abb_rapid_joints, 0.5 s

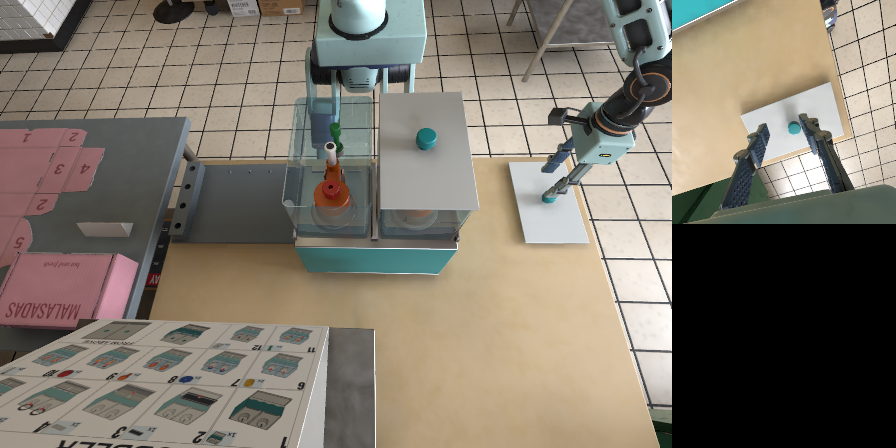R joints -53 51 -6 78 6 52 -40, 417 444 131, -1 -1 -100, -100 9 1, 54. Torso joints 349. Base. Camera 829 21 780, -41 -9 -91, -5 100 -7
MoveAbsJ [-53.0,50.9,-6.3,78.5,6.0,51.9,-39.6], vmax, fine, tool0;
g_MoveTo 54.3;
Set_torso [349.5];
Set_base [0.0,0.0,0.0];

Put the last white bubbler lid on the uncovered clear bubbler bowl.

MoveAbsJ [-54.5,59.5,-4.3,70.0,5.0,51.2,-40.7], vmax, fine, tool0;
Set_base [0.1,0.0,0.0];
